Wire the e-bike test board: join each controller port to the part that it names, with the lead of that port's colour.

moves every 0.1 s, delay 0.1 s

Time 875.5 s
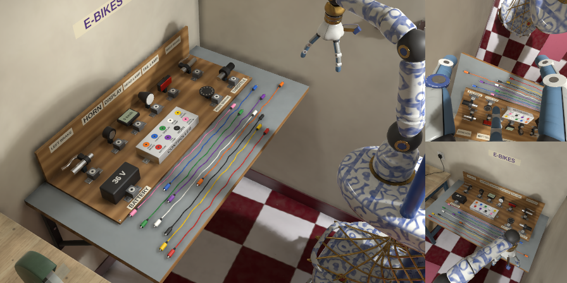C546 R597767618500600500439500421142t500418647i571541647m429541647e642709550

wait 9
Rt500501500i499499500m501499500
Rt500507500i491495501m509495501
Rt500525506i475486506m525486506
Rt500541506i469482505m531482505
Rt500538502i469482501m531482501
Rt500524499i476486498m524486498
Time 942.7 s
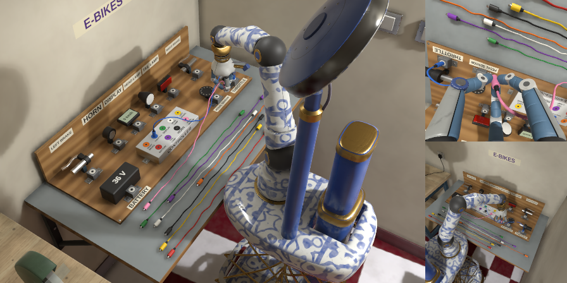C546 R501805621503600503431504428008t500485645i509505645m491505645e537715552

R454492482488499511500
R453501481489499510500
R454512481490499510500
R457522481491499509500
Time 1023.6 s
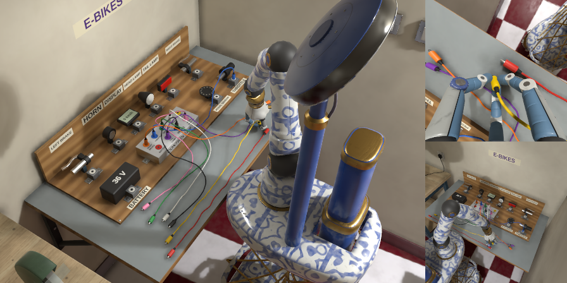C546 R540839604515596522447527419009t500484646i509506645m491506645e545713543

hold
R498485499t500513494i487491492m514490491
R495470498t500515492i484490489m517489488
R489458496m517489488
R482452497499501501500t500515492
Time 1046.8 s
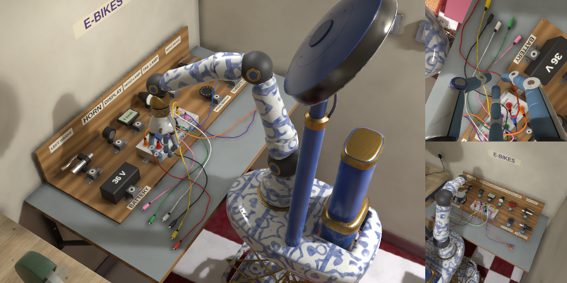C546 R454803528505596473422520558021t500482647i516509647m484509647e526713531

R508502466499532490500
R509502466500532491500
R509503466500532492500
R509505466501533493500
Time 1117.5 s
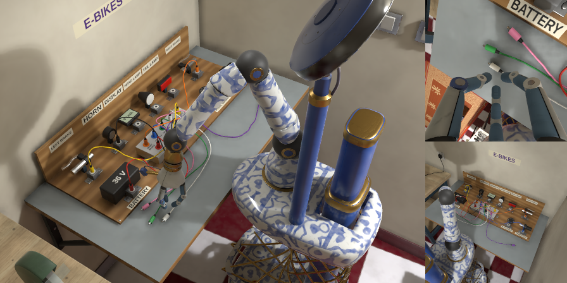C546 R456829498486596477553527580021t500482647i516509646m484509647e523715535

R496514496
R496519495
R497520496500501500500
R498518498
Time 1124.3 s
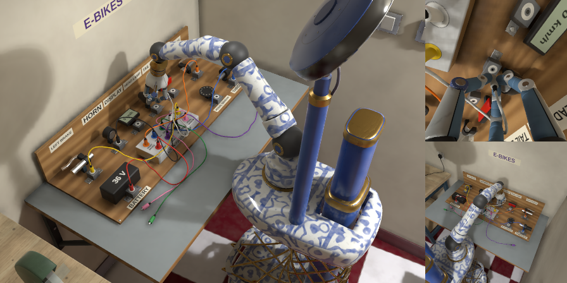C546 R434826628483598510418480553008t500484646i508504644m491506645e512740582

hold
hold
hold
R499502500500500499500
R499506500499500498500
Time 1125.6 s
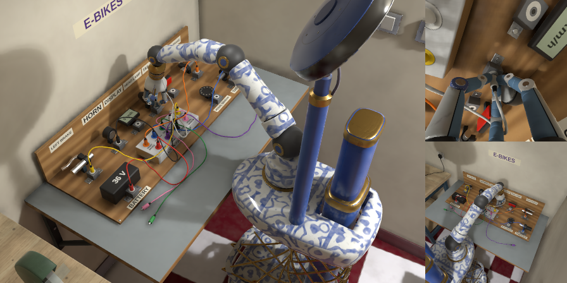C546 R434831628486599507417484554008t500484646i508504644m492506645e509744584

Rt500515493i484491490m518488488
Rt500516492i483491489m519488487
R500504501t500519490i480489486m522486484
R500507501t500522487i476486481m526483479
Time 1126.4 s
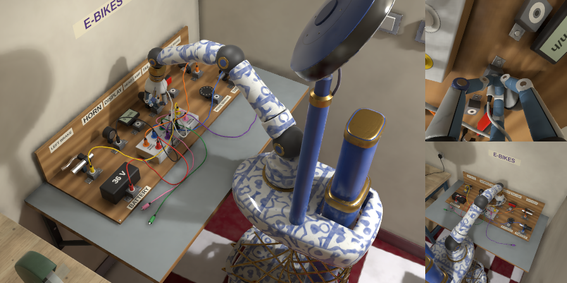C546 R434834627486599507417485554000t500489643i504498640m500507642e509744584

R500508503t500517490i480493486m518482482
Ri480492485
hold
R500507503t500516491i481493487m517483483
R500501503t500514492i483494488m515484485
R501495503t500513493i484495490m513485487
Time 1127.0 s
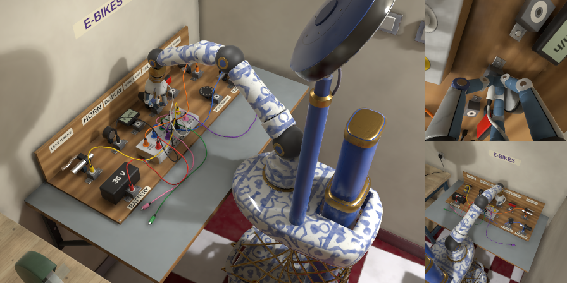C546 R434834627487599507417485554000t500489643i504498640m501507642e509745584

R501494502t500513493i485496491m512485488
Rt500513494i486496492m512486489
Rt500510495i489498494m509488491
Rt500496503i505508506m491498504
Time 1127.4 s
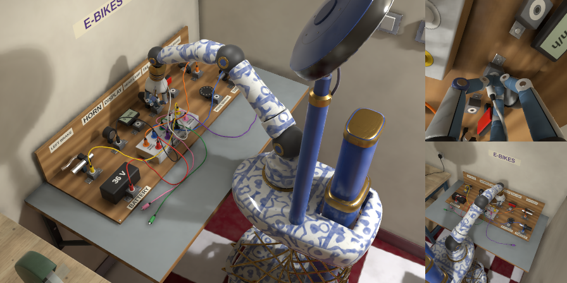C546 R434832628487599507417485554000t500488644i504497641m500507643e509744584

Rt500500502
Ri505507505
Rt500500501i502503502m499498500
Rt500506497i491495495m510494495
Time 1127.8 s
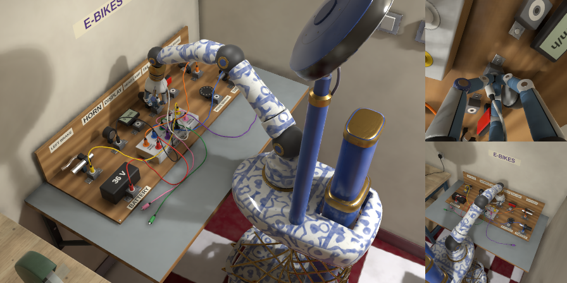C546 R434832628487599507417485554005t500488646i508504646m492505646e509744584

Rt500513493i483490489m518490489
Rt500501501i502502501m498501501
Rt500491502i499501500m500501500
Rt500493499i499501500
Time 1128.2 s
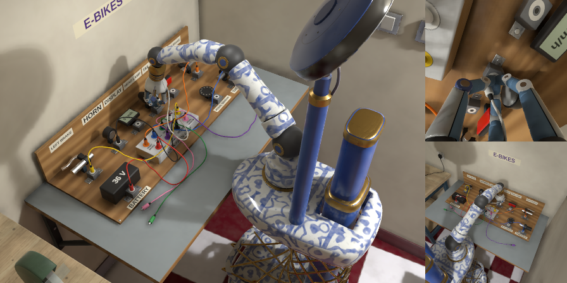C546 R434832628487599507417485554001t500490646i507503646m493503646e509744584

Rt500494498
Rt500491500
Rt500489502
Rt500491502
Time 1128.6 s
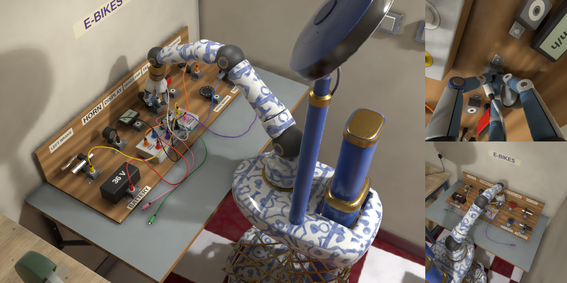C546 R434832628487599507417485554009t500479645i507503646m493503646e509744584

hold
hold
hold
hold
R500498501
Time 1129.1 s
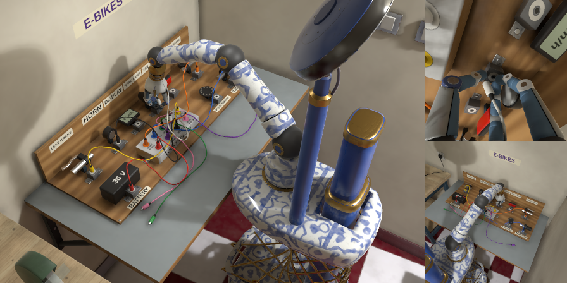C546 R434832628487599507417485554013t500472647i507503646m493503646e509744584

R500496502
R501496503
R501496503
R502496504
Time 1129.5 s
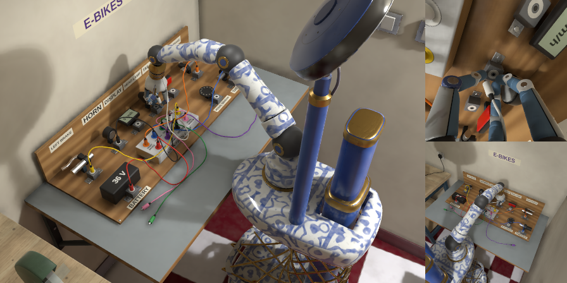C546 R434831629486599507417485554013t500472647i507503646m493503646e509744584

R502497504
R503499504
R503500504
R503500503
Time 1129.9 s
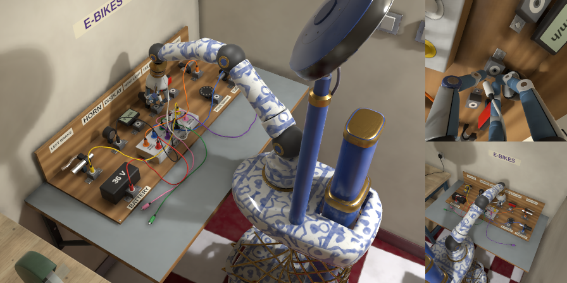C546 R435830631486599507417485554013t500472647i507503646m493503646e510744585

hold
R501499501
R501499500
hold
R500500500
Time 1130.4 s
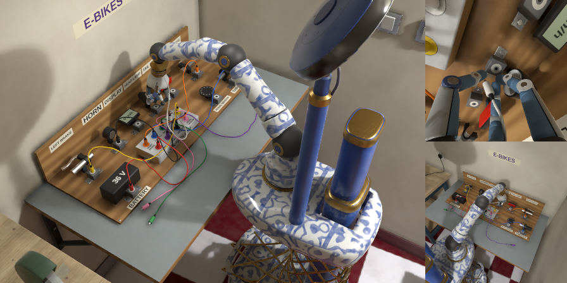C546 R436830631486599507417485554013t500472647i507503646m493503646e510744585

Ri503503501m496503500
hold
Rm495503500
Rm495503500
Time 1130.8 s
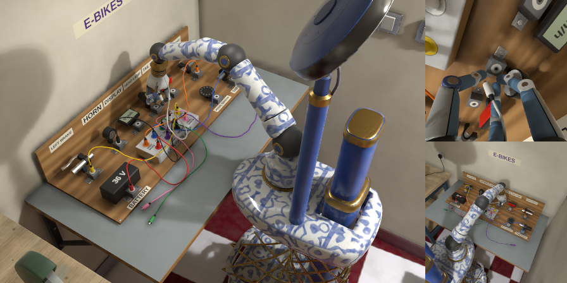C546 R436830631487599507417485554017t500472647i509505646m490506645e510744585

Rm495503500
Rm495503500
Rm494503500
Rm494503501
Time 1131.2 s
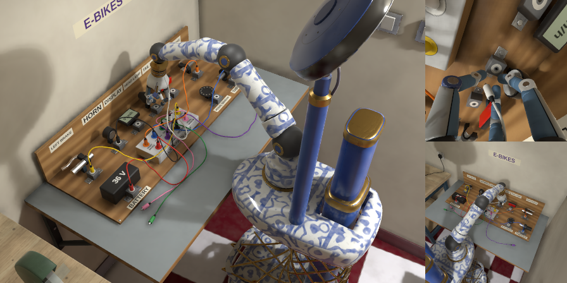C546 R436830631487599507417485554023t500472647i510506647m484509645e510744585

Rm493504501
Rm493504501
Rm493504501
Rm495503500
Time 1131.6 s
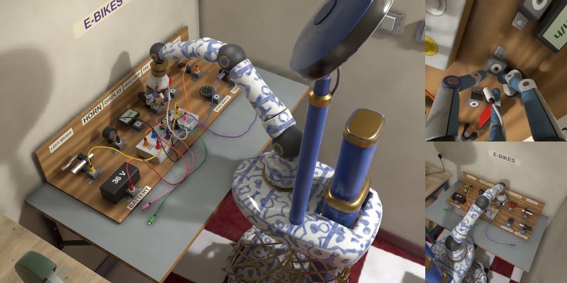C546 R436830631487599507417485554029t500472647i510506647m476513647e510744585

hold
hold
hold
R502488499t500504500i498498500m502499500
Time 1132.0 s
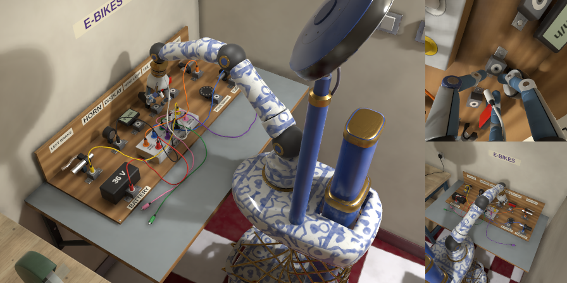C546 R436830631487599507417485554032t500472647i510506647m473516646e510744585

R504476498t500506500i496497500m504498500
R505465495t500506500i495497500
R506459493t500506500i495497500m504498500
R508456489t500506500i495497500m504498500
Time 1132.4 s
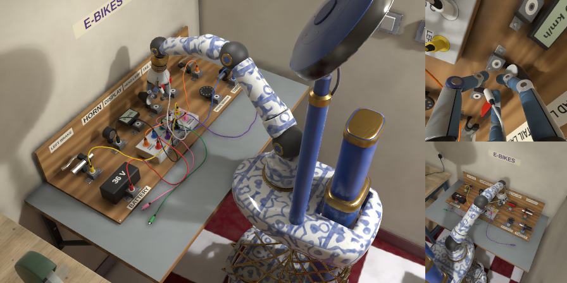C546 R437819630486599507417485554022t500478647i506503647m476514646e514738581

R509457484t500506500i495497500m504498500
R509461478t500506499i496498499m504497500
R509464474t500506499m504497500
R510468469498503500500t500505500m504497500
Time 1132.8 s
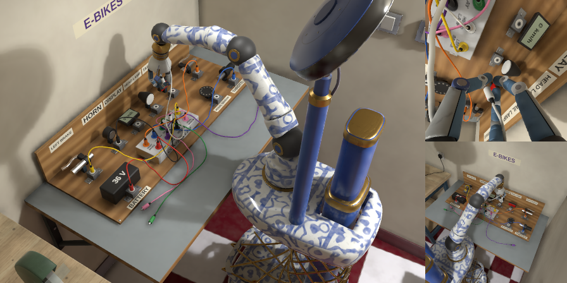C546 R441801622486599508417484553010t500486647i501501647m480511647e520728574

R510472465497506500500t500505500m504498500
R510477462496511500500t500505500m504498500
R509482460495515500500t500506500m505498500
R509486459493518500500t500507499m505497500
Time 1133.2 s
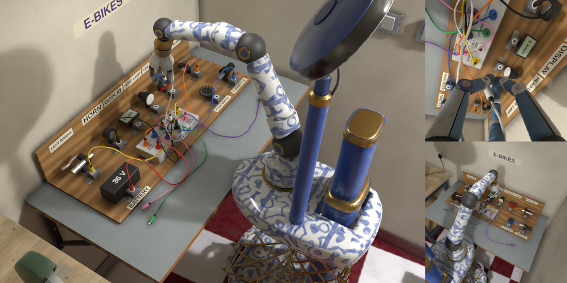C546 R445790607486599505424486564004t500490648i501503647m485509647e526719563

R509488458492520500500t500508499m505497500
R509491458492521500500t500508498m505497499
R508493459493521500500t500508498m506497499
R507495460493520500500m506497499
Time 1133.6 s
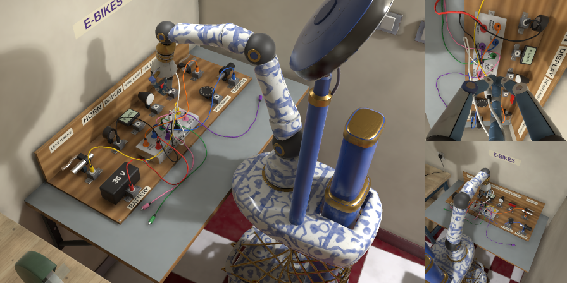C546 R449785588486599499447493584001t500494649i502505648m489506647e532714553

R507497462492520499500m506496499
R507498462492521498500m507496499
R506499462492521498500i497494498m508496498
R506499462493521499500m509496498
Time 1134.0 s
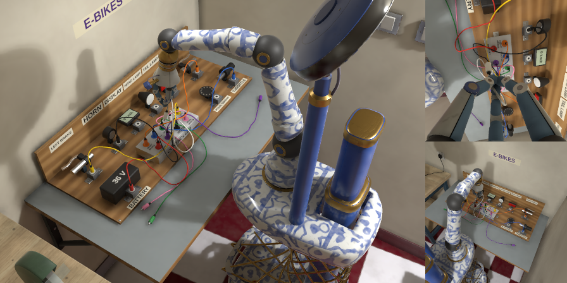C546 R452784571487599493475503597000t500494649i503506649m491504649e537711546

R506499462493520498500t500507497i496493497m507497497
R506500462492520498500t500511494i490490493m512494493
R506501461492521497500t500515492i485488489m516492489
R507502460493521497500t500516491i484487488m518491488
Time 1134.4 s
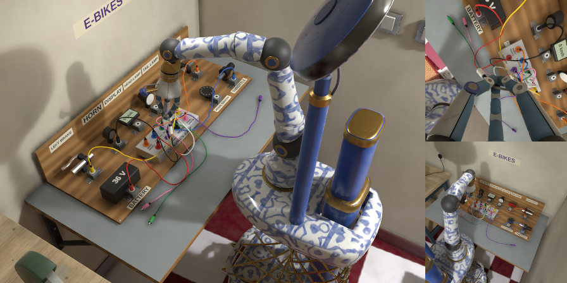C546 R454784554486598487506514599000t500495649i503506649m492503649e541709541

R506503458493520497500t500515492m517491489
R506504456493519497500
R507505456493519496500
R507508456493517496500
